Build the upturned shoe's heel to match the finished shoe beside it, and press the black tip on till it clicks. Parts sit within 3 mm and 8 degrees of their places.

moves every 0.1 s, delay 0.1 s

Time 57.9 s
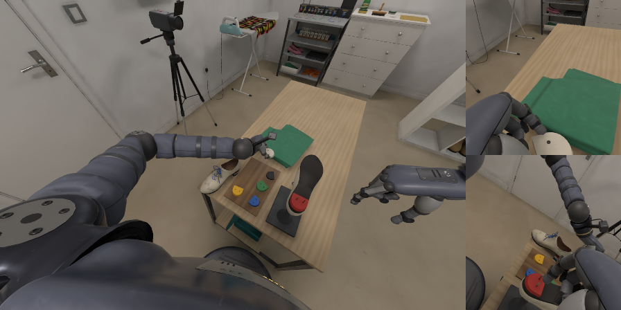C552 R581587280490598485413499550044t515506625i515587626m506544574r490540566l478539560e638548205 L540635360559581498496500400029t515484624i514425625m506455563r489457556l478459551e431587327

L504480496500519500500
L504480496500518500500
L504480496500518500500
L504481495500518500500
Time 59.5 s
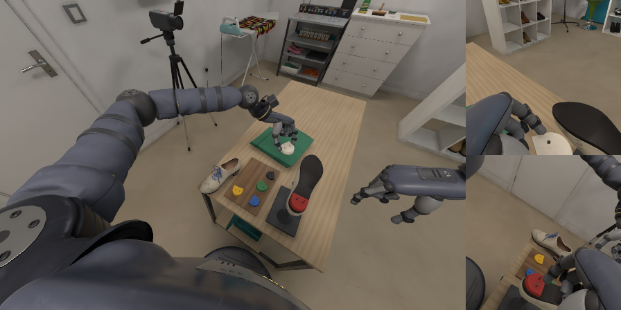C552 R581587279490598485413499550044t515506625i515587626m506544574r490540566l478539560e638548205 L550606342523581446408500460029t515484624i514425625m506455563r489457556l478459551e440564336

L511494482500518500500
L511496481500518500500
L512499480500518500500
L512501480500518500500
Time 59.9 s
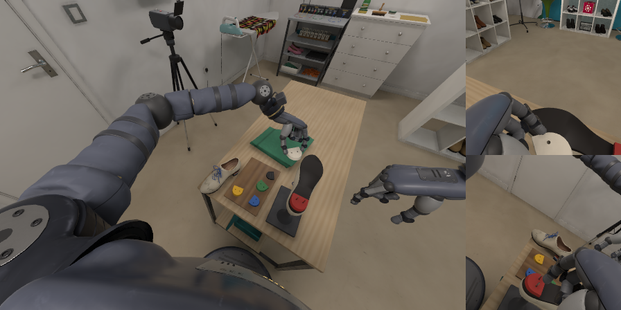C552 R581587279491598485413499550044t515506625i515587626m506544574r490540566l478539560e638548205 L555604334507581442401500487029t514484624i514425625m506455563r489457556l478459551e452566336

L512503480500518500500e529502497
L511505479500518500500e529502496
L510508479500518500500e531503495
L510510478500518500500
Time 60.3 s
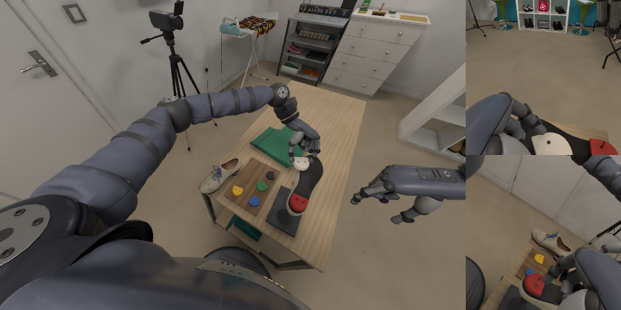C552 R581587279490598485413499550044t515506625i515587626m506544574r490540566l478539560e638548205 L559606324491581442401500515029t514484624i514425625m506455563r489457556l478459551e465568334

L510512478500518500500
L509514477500517500500
L508514480500515500500
L506512484500513500500
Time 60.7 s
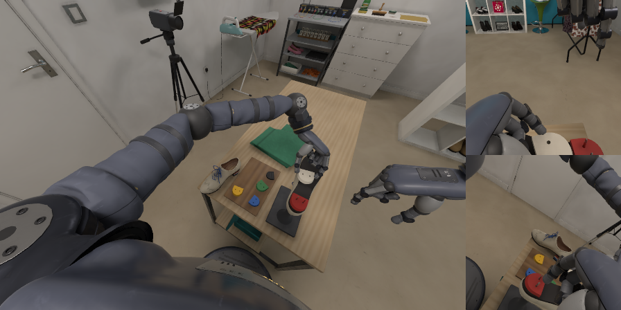C552 R581587279490598485413499550044t515506625i515587626m506544574r490540566l478539560e638548205 L563612316478581445407500538029t514484624i514425625m506455563r489457556l478459551e475570331

L504510488500509500500
L502507492500506500500
L501503496
L500501498501501500500
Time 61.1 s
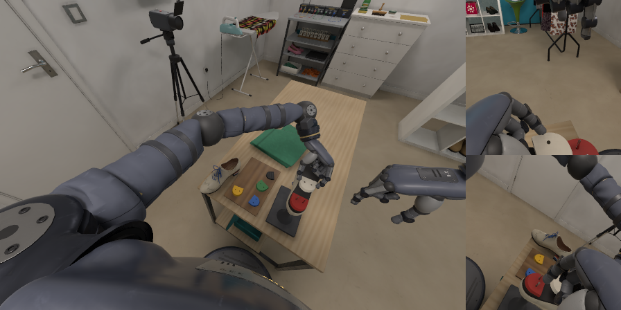C552 R581587280490598485413499550044t515506625i515587626m506544574r490540566l478539560e638548205 L564616311471581449413500550029t514484624i514425625m506455563r489457556l478459551e484572327

hold
L500500500500500500500
hold
hold
L498499497
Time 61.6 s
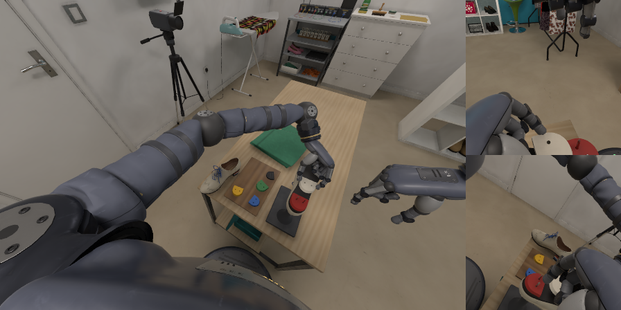C552 R581587279490598485413499550044t515506625i515587626m506544574r490540566l478539560e638548205 L564616311471581449413500550029t514484624i514425625m506455563r489457556l478459551e484572327

L495499493
L492500489500501500500
L491501485499501500500e489500505
L491502485499501500500e489501504
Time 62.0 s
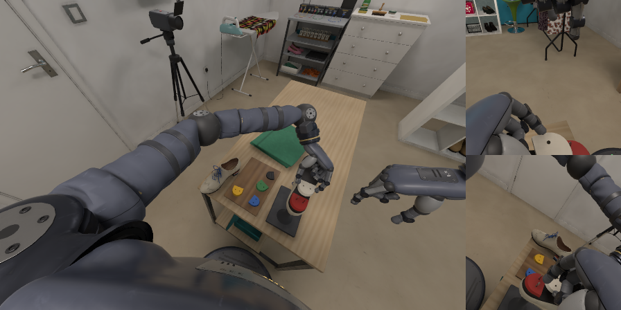C552 R581587279490598485413499550044t515506625i515587626m506544574r490540566l478539560e638548205 L561616306470581449414500551029t514484624i514425625m506455563r489457556l478459551e480573329

L492502487
L494502489
L495503493499501501500
L497503496
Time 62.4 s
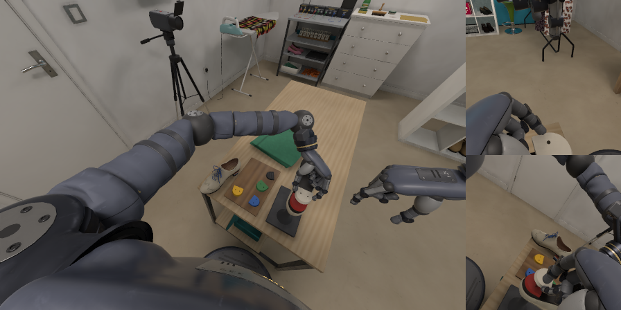C552 R581588280490598485413499550044t515506625i515587626m506544574r490540566l478539560e638548205 L559617302470580449414500551029t514484624i514425625m506455563r489457556l478459551e476574330

L499503497500500500500
hold
L499502500
L499502501
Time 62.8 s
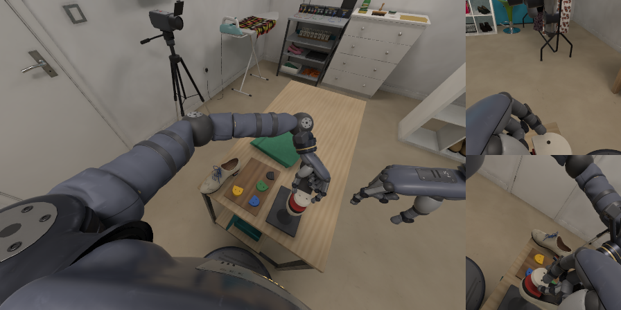C552 R581588279490598485413499550044t515506625i515587626m506544574r490540566l478539560e638548205 L558618301469580449414500552029t514484624i514425625m506455563r489457556l478459551e476575329

L500503500t502484498
L500503500
L500503500
hold
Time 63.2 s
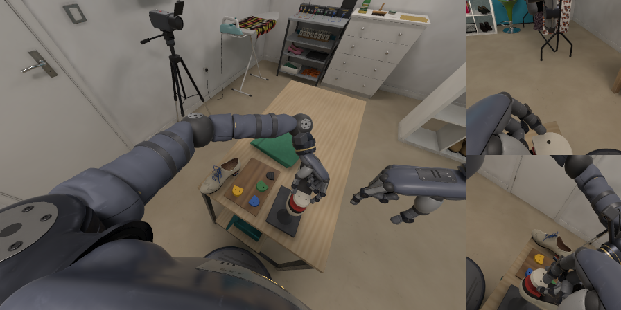C552 R581588279490598485413499550044t515506625i515587626m506544574r490540566l478539560e638548205 L558620301469580449414500552029t515484625i514425625m506455563r489457556l478459551e476576329

hold
L500502500
L500504500
L500507500
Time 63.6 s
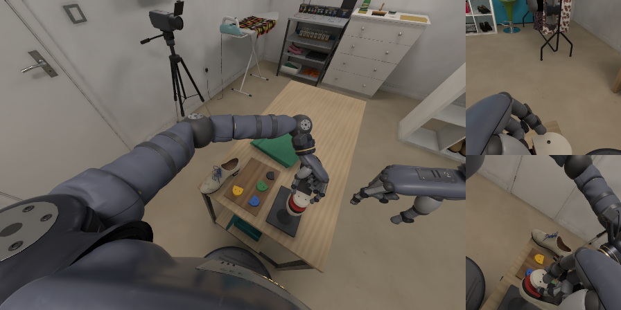C552 R581588279490598485413499550044t515506625i515587626m506544574r490540566l478539560e638548205 L558621301469580449414500552029t515484625i514425625m506455563r489457556l478459551e476577329

L500508499
L500507500
L500506500
L499504500
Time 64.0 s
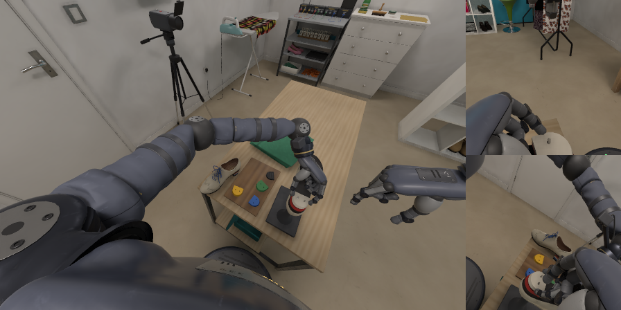C552 R581588279490598485413499550044t515506625i515587626m506544574r490540566l478539560e638548205 L558624301469580449414500552029t515484625i514425625m506455563r489457556l478459551e476578328

L499503500
hold
hold
L500500500t500488498i502511498
Lt500496500i501504500
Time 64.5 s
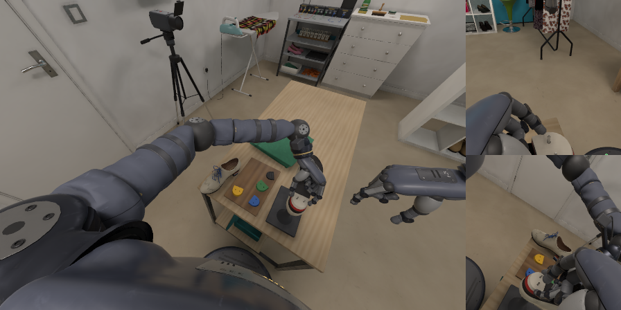C552 R581588280490598485413499550044t515506625i515587626m506544574r490540566l478539560e638548205 L558625301469580449414500552029t516484625i515425625m506455563r489457556l478459551e476579328

L500499500t500501500i500499500
L500497500t500502500i499498500
L500493500t500503500i499497500
L499487500t500504500i500496500
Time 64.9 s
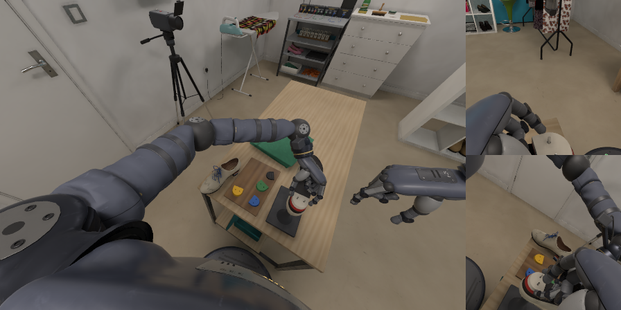C552 R581588279490598485413499550044t515506625i515587626m506544574r490540566l478539560e638548205 L558624301469580449414500552032t515486625i514422625m506455563r489457556l478459551e476578328

L496477502500498500500t500506500i501493500m500501505r500500503l500501502e492486508
L492468505500495500500m500502507r500501504l501502505
L482465511500489500500m500501507r501502507l500501504
L472467517500484500500i500499500m500500506r500501504
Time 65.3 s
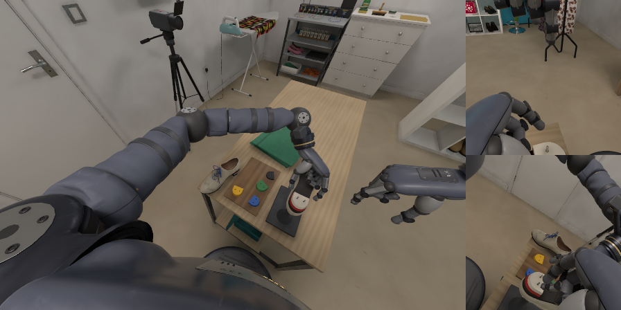C552 R580587279490598485413499550044t515506625i515587626m506544574r490540566l478539560e637548205 L556612303472580447412500547040t515492625i515416625m506457569r490458559l478460555e472573331

L466478521500483500500t499500500r500499503l500500502
L464491522500482500500t500499500m500500503r500500502e444494505
L466503521500482500500t500499500r500500502e445497500
L469513519499482500500l501500502e451501496
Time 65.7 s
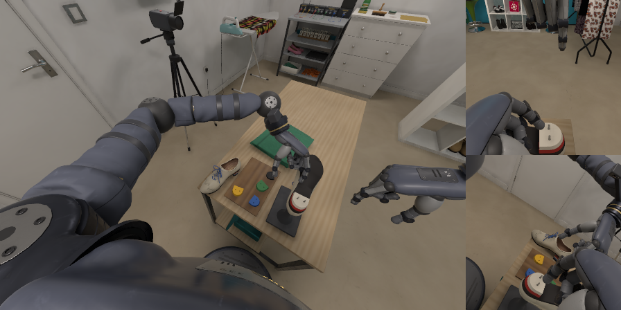C552 R581588280490598485413499550044t515506625i515587626m506544574r490540566l478539560e638548205 L540606313490581442402500517041t515492625i515415625m506457574r490459564l478460557e443568335

L472521517499482500500r500500502
L475525515500483500500
L478528512500483500500r500501501l500501501
L481530511500482500500
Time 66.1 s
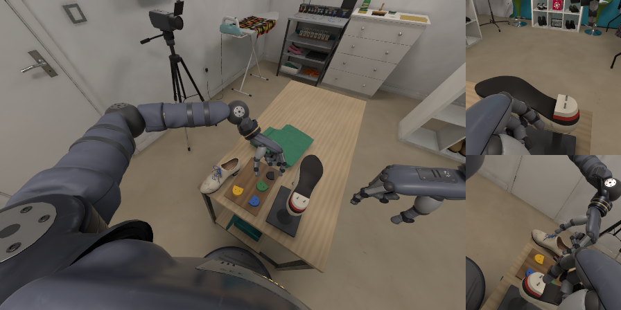C552 R581587279490598485413499550044t515506625i515587626m506544574r490540566l478539560e638548205 L529616319506580441400500490041t515492625i515415625m506457574r490459566l479461559e425572331

L484532509501482500500
L486533508501482500500
L487534507500482500500e480505489
L488536506500482500500e484504491
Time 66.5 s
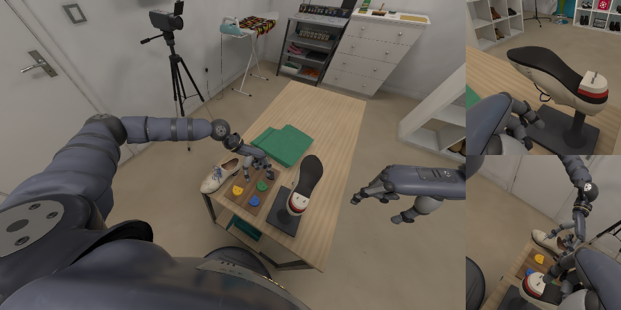C552 R581588280490598485413499550044t515506625i515587626m506544574r490540566l478539560e638548205 L523631323522581445407500463041t515492625i515415625m506457574r490460566l478461559e414575325

L489538505500482501500
L490539504500482501500
L492541504501482500500
L493542503501483500500
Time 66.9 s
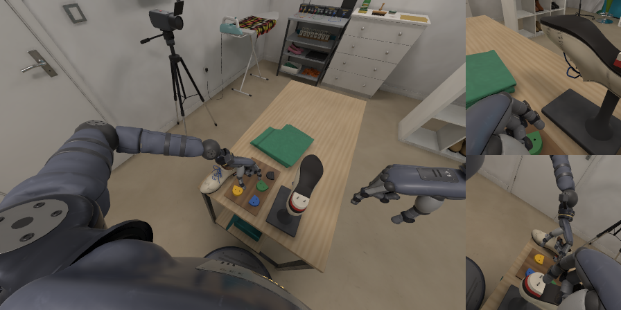C552 R581587279490598485413499550044t515506625i515587626m506544574r490540566l478539560e638548205 L519648326536581453421500439041t515492625i515415625m506457574r490460566l478461559e410579322

L494538502500485500500
L495532502500488500500
L497523501501491500500
L498515501501494500500
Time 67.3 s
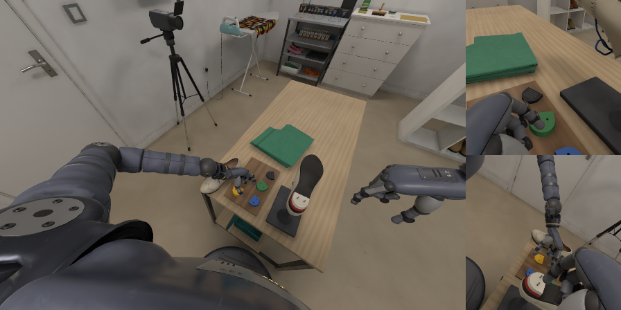C552 R581587279490598485413499550044t515506625i515587626m506544574r490540566l478539560e638548205 L518662326544581461434500425041t515492625i515415625m506457574r490460566l478461559e408593313

L499508501
hold
hold
hold
L503502497t500499500i500501500
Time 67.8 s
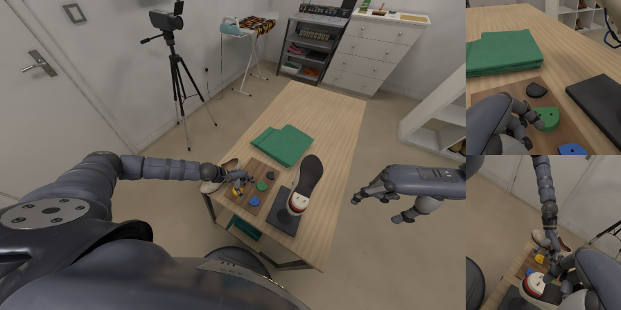C552 R581587279490598485413499550044t515506625i515587626m506544574r490540566l478539560e638548205 L517664326545581462435500424041t515492625i515415625m506457574r490460566l478461559e407595311

L508505493t500497500i500505500
L513510489t500499500i500501500
L515515486t500496500i500505500
L512518488t499500500i500498500
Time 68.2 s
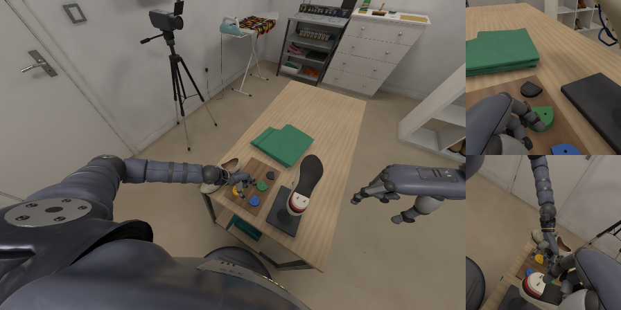C552 R581587279490598485413499550044t515506625i515587626m506544574r490540566l478539560e638548205 L521667324545581462435500424037t515490625i515418625m506457574r490460566l478461559e410599309

L509518492t500501500
L505515496
L502512498i500499500
L500510499
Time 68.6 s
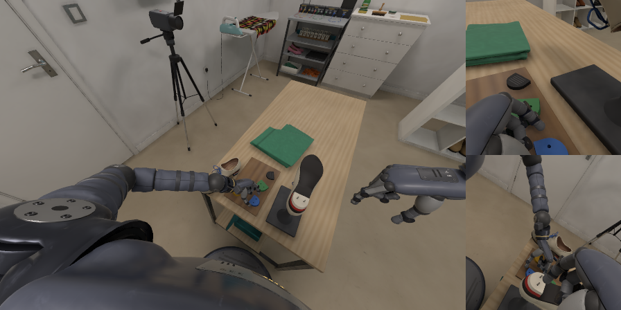C552 R581587279490598485413499550044t515506625i515587626m506544574r490540566l478539560e638548205 L525675320545581462435500424038t515490625i515416625m506457574r490460566l478461559e415606306

L500507499
hold
hold
Lt500497500i500504500
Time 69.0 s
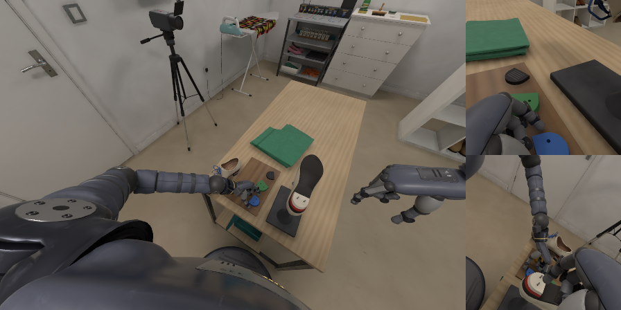C552 R581587280490598485413499550044t515506625i515587626m506544574r490540566l478539560e638548205 L525677320545581462435500424039t516490625i515416625m506457574r490460566l478461559e415607306

Lt499496500i500505500
Li500505500
Lt499496500i500505500
Li500505500
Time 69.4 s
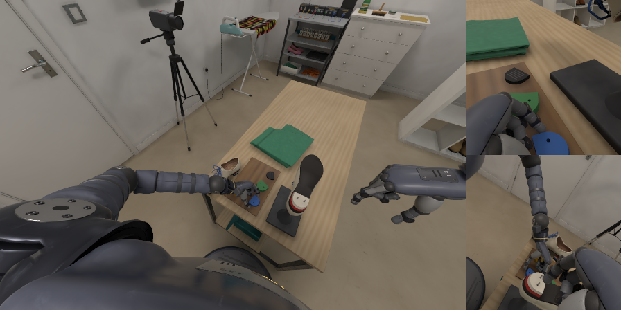C552 R581587280490598485413499550044t515506625i515587626m506544574r490540566l478539560e638548205 L525677320545581462435500424035t515489625i515422625m506457574r490460566l478461559e415607306

Lt500496500i500505500
Li500505500
Lt500495500i500505500
Lt499495500i500506500
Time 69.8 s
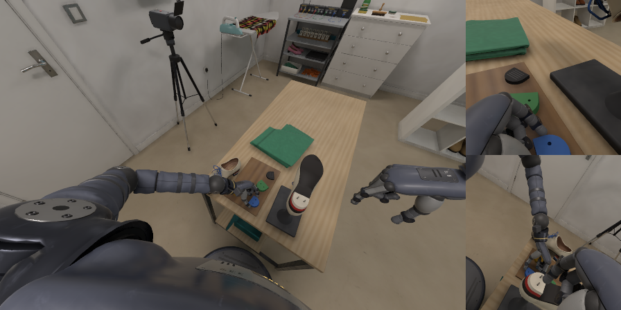C552 R581587279490598485413499550044t515506625i515587626m506544574r490540566l478539560e638548205 L525677320545581462435500424031t516487625i515427626m506457574r490460566l478461559e415607306

Lt499500500i500506500
Lt499496499i500504499
Lt500490499i501509498m500500498r500500498l501499498
Lt500484498i501514497m500500497r500500497
Lt500484498i501514497m500500497r500500497l501499497
L500500500t500483498i501515497m500500497r500500497
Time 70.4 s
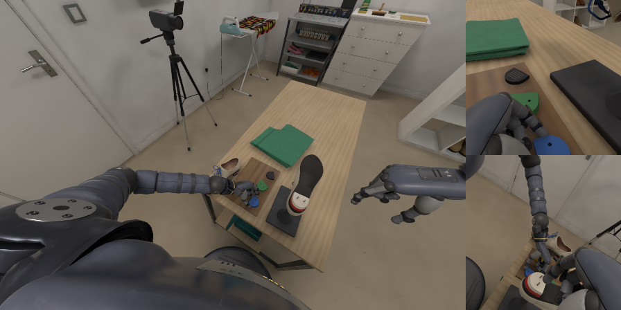C552 R581587280490598485413499550044t515506625i515587626m506544574r490540566l478539560e638548205 L525677320545581462435500424029t516487624i515429625m506457572r490460564l479461558e415607306

L500498500m500500497r500500497l500500498
L500495501m500500497r500500497l500500498
L500492500500501500500t501488499i502511498m500500497r500500497l500500498
L500488500t501492499i502507498m500500497l500499498
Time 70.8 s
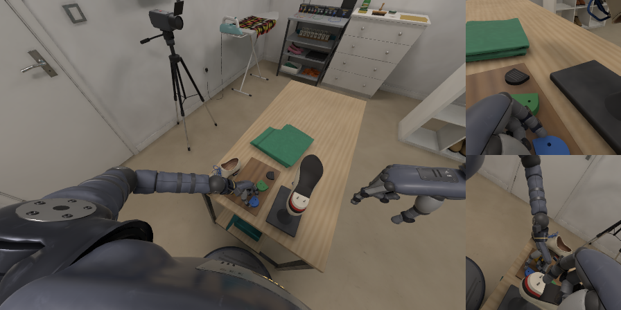C552 R581587279490598485413499550044t515506625i515587626m506544574r490540566l478539560e638548205 L525676320545581462435500424028t515486625i514429626m506457569r490460561l479460555e415607306

L501479501500504500500t500492499m500500497r500499498l500499498
L503468500500509500500m500499498
L504460500500514500500t500491499i500509499r500499499
L505456500500516500500t501490499i501510498m500499499r500499499e511444542
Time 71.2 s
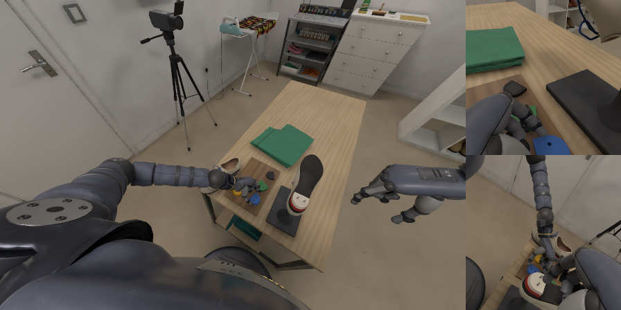C552 R581587280490598485413499550044t515506625i515587626m506544574r490540566l478539560e638548205 L526665319541581458428500431029t515486624i515428625m506456565r490459558l478459553e415595316

L505456501500517500500t501488499i501512498m500499499l500499499e513443537
L505459501500517501500t501486498i502514497r500499499e512459524
L507461500499517501500t501484498i502515497m500500499r499499499e509477513
L508461499499518500500m500500499r499499499e509488508
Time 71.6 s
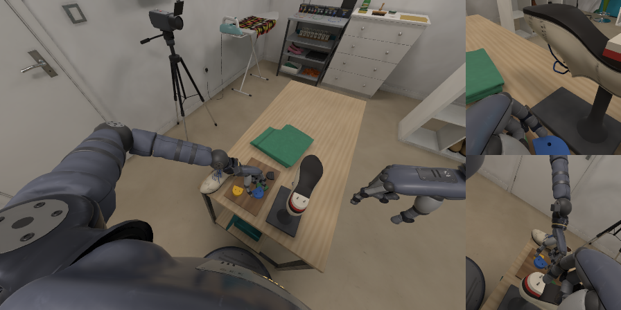C552 R581588279490598485413499550044t515506625i515587626m506544574r490540566l478539560e638548205 L527648320530582451415500448029t515486624i515429625m506455564r490458557l478458552e418579326

L509462499499518499500t501484498l500500499e511492507
L510463499499518500500t501486498i502513497r500499499
L512464499500518500500t501491499i501509498
L513465499500517500500t501492500i501507499l501500500
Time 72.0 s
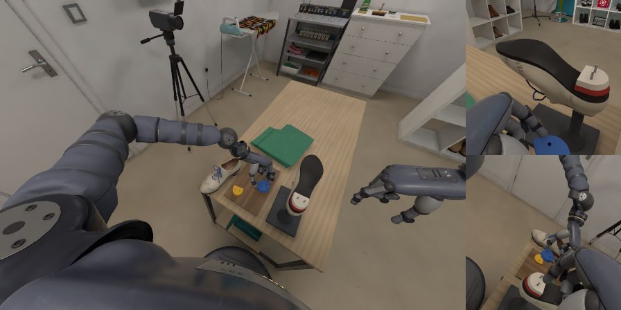C552 R581587279490598485413499550044t515506625i515587626m506544574r490540566l478539560e638548205 L531629319514581443403500477029t515486624i515429626m506455563r490457556l478458551e426573331

L514465499500517500500t501491499i501508498m500500501r500500501l501500501
L516466498500517500500t501490499i501510498
L519468498500517500500t501488499i501512498
L523470497500518500500t501487498i501513497m500500499r500500499e543486508
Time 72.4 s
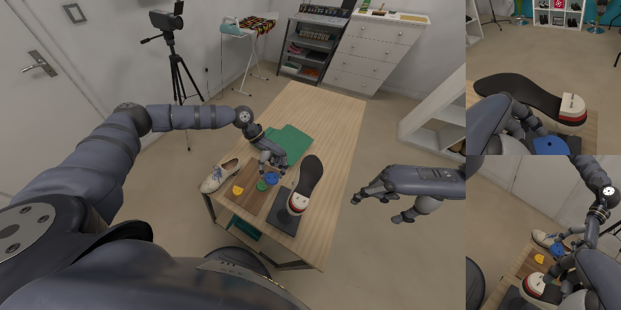C552 R581587279491598485413499550044t515506625i515587626m506544574r490540566l478539560e638548205 L536616318500581442400500500029t516486625i515428625m506455564r490457557l478458551e435570334

L529475495499517500500t501485498i502514497l500500499
L535482493500517500500t500490499i501510498
L538497489500517500500t500492499i501507499
R500500500 L538511487500517500500i500508498m500500501r500500501l501500501
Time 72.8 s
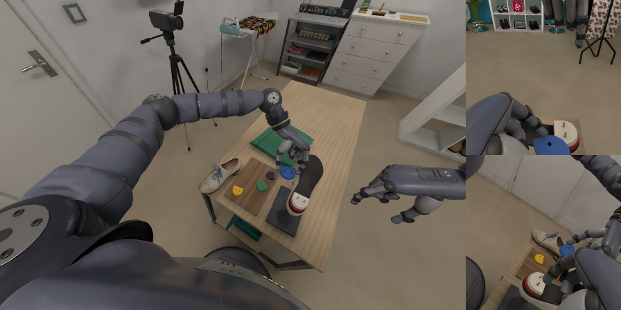C552 R581587279491598485413499550044t515506625i515587626m506544574r490540566l478539560e638548205 L551604316483581444405500530029t516486625i515429625m506455563r490457556l478458551e463566335

L530520487500514500500t500490499i501510498
L521522489500511500500t501488499i502511498r499500500
L512519492501508500500t501486498i502513497r500500499e525504489
L506513494501505500500t501485498i502514497m500500499l500500499
